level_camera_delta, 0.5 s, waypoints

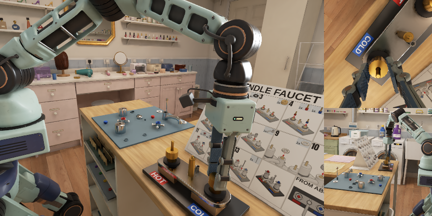R 133 266 347, 0 100 0, -7 0 100, 34. Base. Camera 362, 1 31 95, 100 -3 0

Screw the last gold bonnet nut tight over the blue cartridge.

R500500501500539500491 B500500500
